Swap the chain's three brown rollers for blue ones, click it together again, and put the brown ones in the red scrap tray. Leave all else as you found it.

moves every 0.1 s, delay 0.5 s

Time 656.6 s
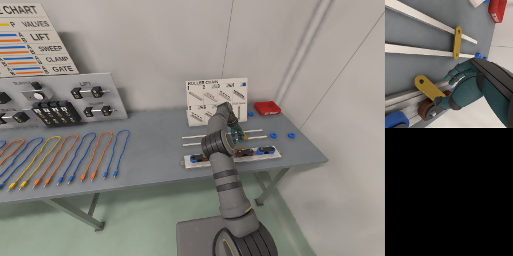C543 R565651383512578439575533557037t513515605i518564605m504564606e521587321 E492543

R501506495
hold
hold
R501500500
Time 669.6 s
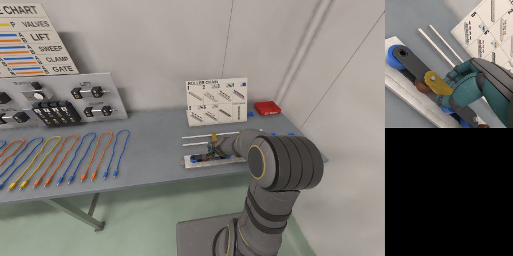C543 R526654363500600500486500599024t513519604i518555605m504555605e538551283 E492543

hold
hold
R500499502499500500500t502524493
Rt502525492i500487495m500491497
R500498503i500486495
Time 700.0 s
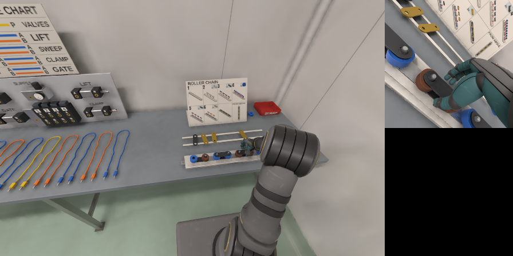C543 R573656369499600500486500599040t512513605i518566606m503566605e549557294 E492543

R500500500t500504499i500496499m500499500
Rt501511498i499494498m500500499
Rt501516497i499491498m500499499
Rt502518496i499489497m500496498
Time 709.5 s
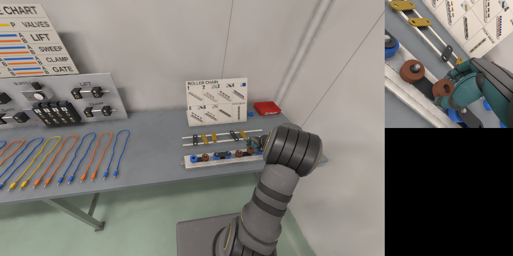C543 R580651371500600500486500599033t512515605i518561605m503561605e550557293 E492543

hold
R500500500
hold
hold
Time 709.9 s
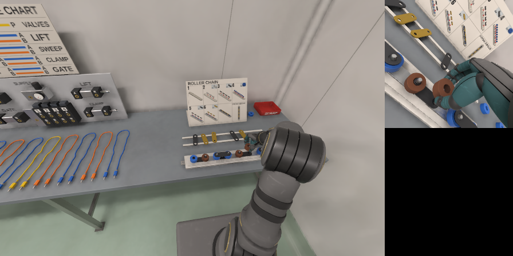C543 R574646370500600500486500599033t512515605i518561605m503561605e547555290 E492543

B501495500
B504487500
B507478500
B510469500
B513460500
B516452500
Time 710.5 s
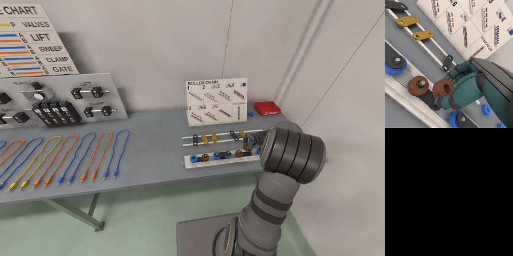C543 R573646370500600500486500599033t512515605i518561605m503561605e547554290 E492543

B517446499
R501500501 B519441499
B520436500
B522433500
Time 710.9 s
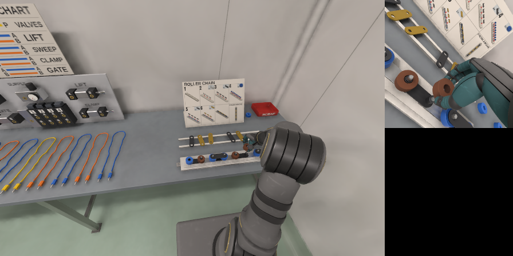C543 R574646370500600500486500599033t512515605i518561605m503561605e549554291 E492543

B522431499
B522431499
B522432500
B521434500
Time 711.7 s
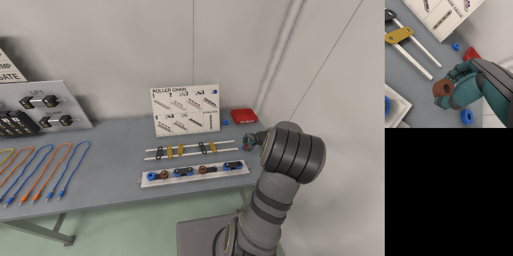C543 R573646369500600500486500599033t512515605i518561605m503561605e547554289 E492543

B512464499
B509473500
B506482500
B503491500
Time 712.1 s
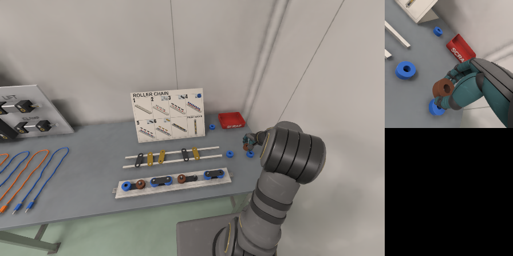C543 R573646369500600500486500599033t512515605i518561605m503561605e549555290 E492543

hold
hold
hold
hold
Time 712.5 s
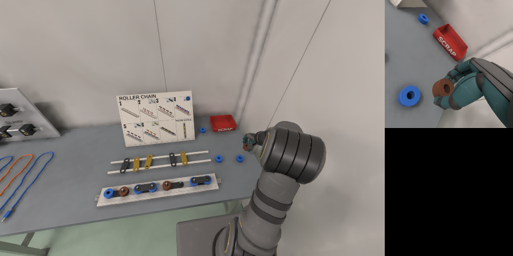C543 R573646369500600500486500599033t513515605i518561605m504561605e546555289 E492543

R495500510501500500500
R488500520502500500500
R479500536503500501500
R473500548504500501500
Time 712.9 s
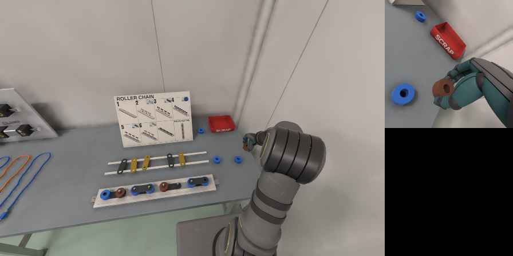C543 R573646370500600500486500599033t513515605i518561605m504561605e547554290 E492543

R467499558506500501500
R464500562507500500500
R463499564507500501500
R463499565507500501500
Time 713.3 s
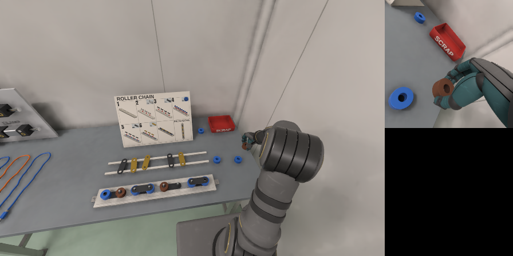C543 R571646374500600502486498599033t513515605i518561605m504561605e546556293 E492543

R463499565507500501500
R463500564507500501500
R465501561506500501500
R468502556506500501500
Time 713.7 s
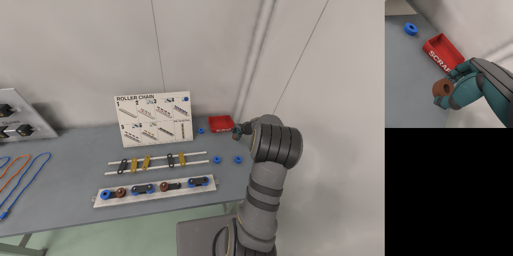C543 R559646394499600508486492599033t513515605i518561605m504561605e544562304 E492543

R475505542505500500500
R484508527504500500500
R492506514503500500500
hold
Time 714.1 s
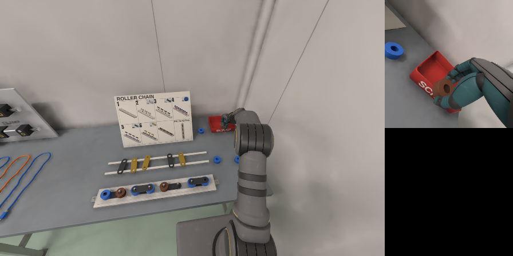C543 R546646417497599515486485598033t513515605i518561605m504561605e538575316 E492543

hold
hold
hold
R502508500
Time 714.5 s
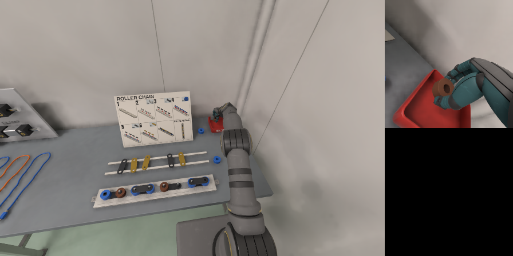C543 R538648431497598519486480597033t513515605i518561605m504561605e535587323 E492543

R503516500
R504525500
R503527500
R501525500t500515497
R500518500
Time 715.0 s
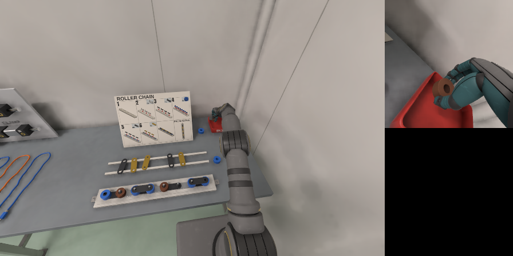C543 R537649432497598521486479597033t513515605i518561605m504561605e535587323 E492543

R500510500
hold
hold
hold
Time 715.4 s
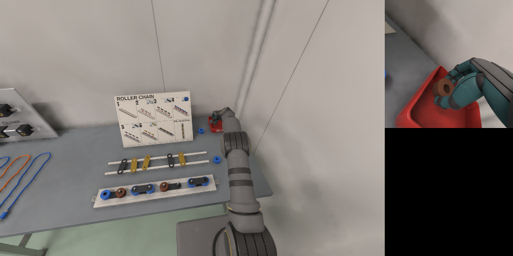C543 R538657432497598521486479597033t513515605i518561605m504561605e537591325 E492543

Rt501511498i500493499m500496499
Rt500504500i500498500m500499500
Rt500499500i500501500m500501500
Rt500499500i500501500m500501500
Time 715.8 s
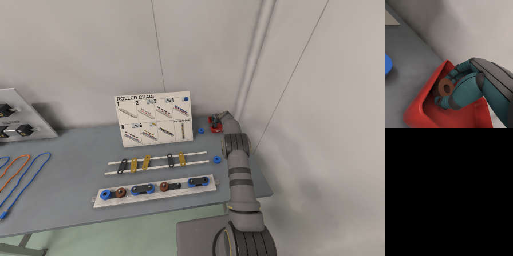C543 R538661433497598521486479597033t513515605i518561605m504561605e537593325 E492543

Rt500498500i500502500m500502500
Rt500498500i500502500m500503500
Rt500495500i500506500m500506500
Ri500506500m500506500
Rt500498500
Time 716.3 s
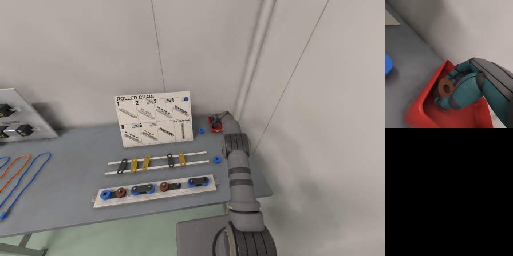C543 R538661432497598521486479597035t512514605i518562605m504562606e537593325 E492543

hold
hold
hold
R500492500t500498500i500503500m500503500
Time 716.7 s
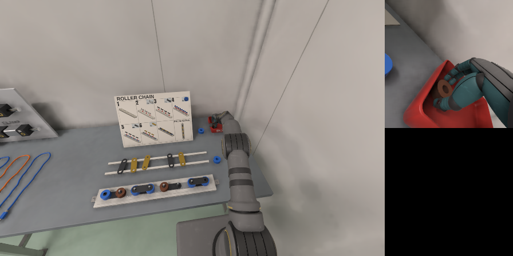C543 R538661433497598521486479597042t512511605i518566605m504566606e537593325 E492543

R500483500
R500474499
R502470497500501500500
R506470486499507501500e487471487
R510472472498514501500
R515481455496521502500
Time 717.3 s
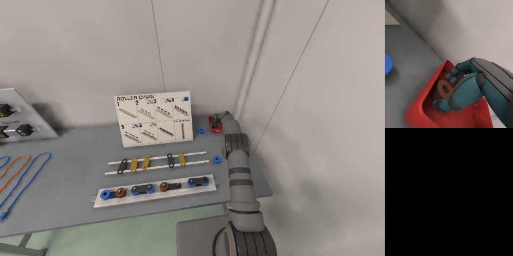C543 R538660432497598521486479597049t512509605i518570605m504570606e537592325 E492543

R520490444495526502500
R523498437494529502500
R524500436494531502500
R524500436494531502500
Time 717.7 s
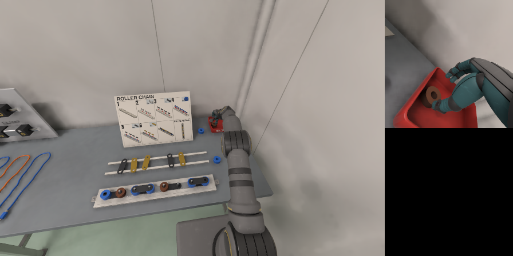C543 R539650430497598520490480597051t512508605i518572605m504572606e533582321 E492543

R524500436494531502500
R524500436494531502500
R524500436494531502500e451510474
R524499437494531502500e454515477
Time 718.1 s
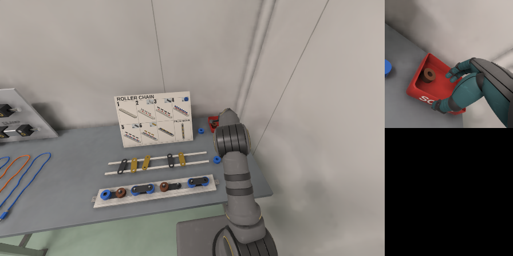C543 R546647410500599515522485596052t512508605i518572605m504572606e522568308 E492543

R524500438494531502500
R522505444495529501500
R519512453495525501500
R512518469496516500500
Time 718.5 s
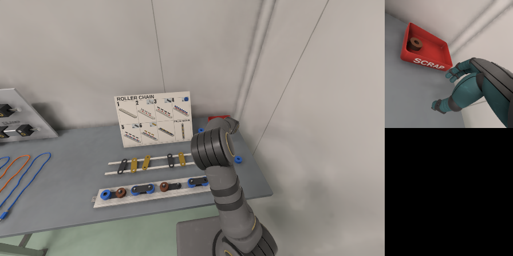C543 R553647390501600510553491585052t512508605i518572605m504572606e511565300 E492543

R507519483497508500500
R503514494
hold
R501501500500500500500
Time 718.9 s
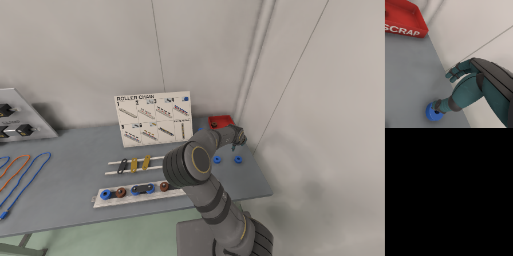C543 R562648365500600503583498556052t512508605i518572605m504572606e495571292 E492543

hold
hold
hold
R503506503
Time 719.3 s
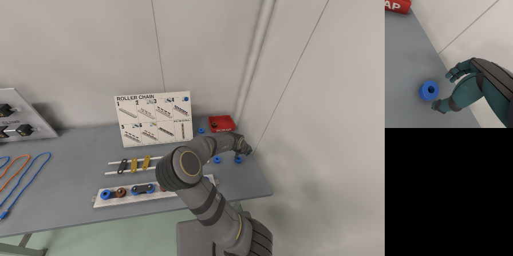C543 R565653359500600500588500548052t512508605i518572605m504572606e493574293 E492543

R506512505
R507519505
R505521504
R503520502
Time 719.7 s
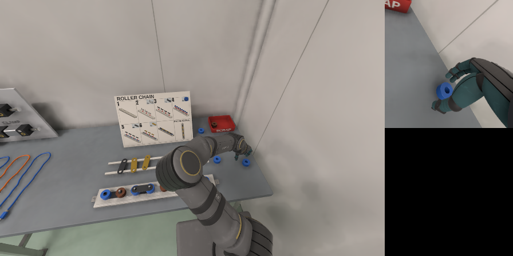C543 R565653359500600500588500548052t512508605i518572605m504572606e493574293 E492543

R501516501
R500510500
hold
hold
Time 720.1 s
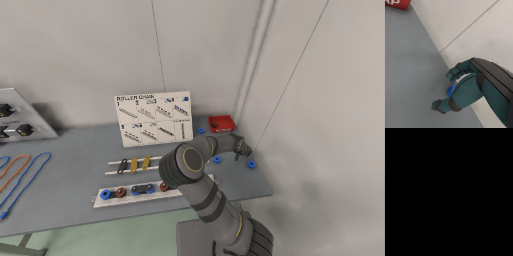C543 R566658360500600500588500548052t512508605i518572605m504572606e496575297 E492543

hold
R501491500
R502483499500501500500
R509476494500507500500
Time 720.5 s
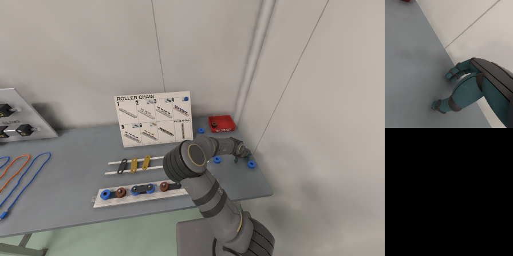C543 R567663361500600500588500548052t512508605i518572605m504572606e497576299 E492543

R518476488500514500500
R527482482500520500500
R530490479500523500500
R527495481499520500500
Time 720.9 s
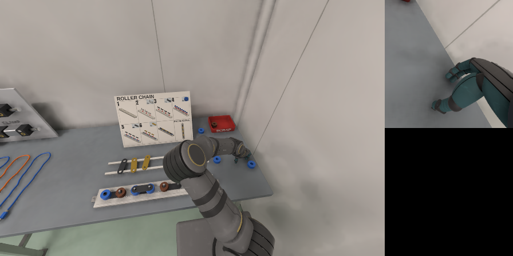C543 R567662361500600500588500548052t512508605i518572605m504572606e497576299 E492543

R519497486499515500500
R510499493500508500500
hold
R502500500
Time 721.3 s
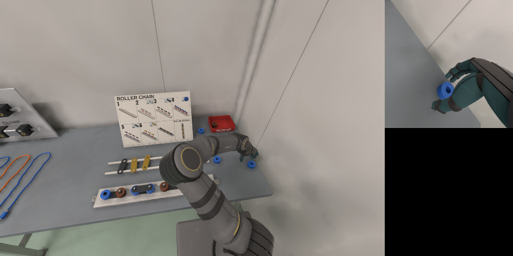C543 R575654355500600501596500528052t512508605i518572605m504572606e494578299 E492543

hold
hold
hold
hold
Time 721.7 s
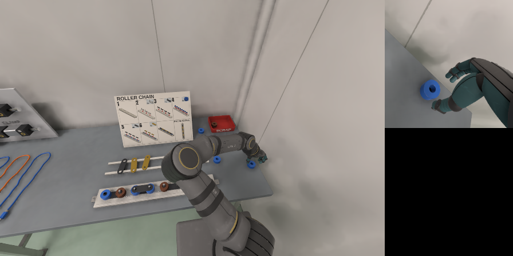C543 R579653351500600500599500515052t512508605i518572605m504572606e494581301 E492543

hold
R501500501
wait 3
R501506504
R502512508
R502519509
R502521506
R501520503e501511509
R501517501e500509507
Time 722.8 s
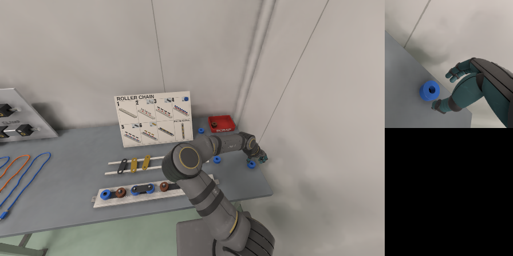C543 R580654352500600501599500515052t512508605i518572605m504572606e494581302 E492543

R500510500e500506504
Re501501501
hold
hold
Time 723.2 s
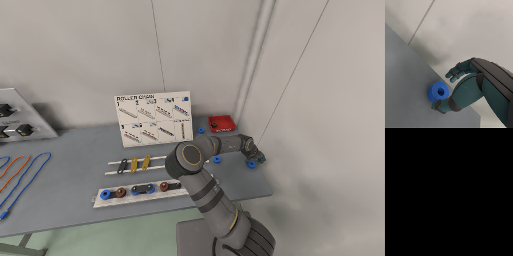C543 R580660354500600500599500515052t512508605i518572605m504572606e495583305 E492543

R501500500
Rt500502500i500498500m500497500
Rt500504500i500495500m500495500
Rm500495500
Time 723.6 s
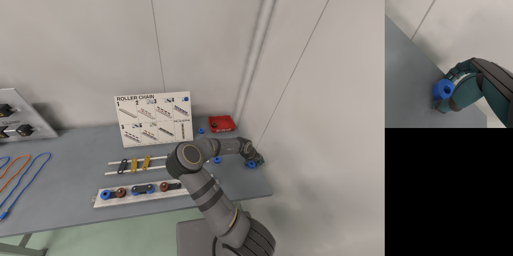C543 R580664354500600500599500515052t512508605i518572605m504572606e495586307 E492543

Rt500504500i500495500m500494500
Rt500504500i500495500m500494500
Rt500504500i500495500m500494500
Rt500504500i500495500m500494500
Rt500504500i500494500m500494500
Rt500500499i500494500m500499500
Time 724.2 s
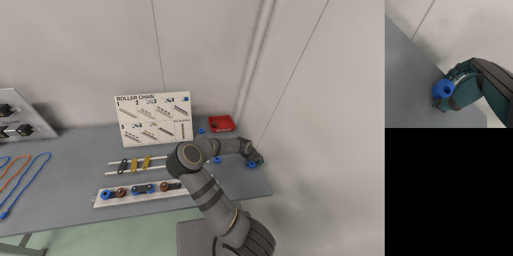C543 R580664354500600501599500515044t513511605i518567605m504567606e495586307 E492543

Rt500505499i500498499m500498499
Rt501511498i499496498m500497498
Rt501517497i499494498m500496498
Ri499492498
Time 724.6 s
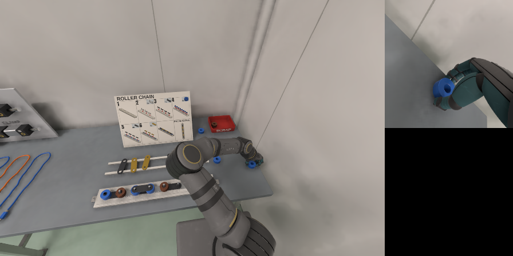C543 R580664354500600501599500515036t513514605i518562606m504561606e495586307 E492543

Rm500495499
hold
hold
Re505493500
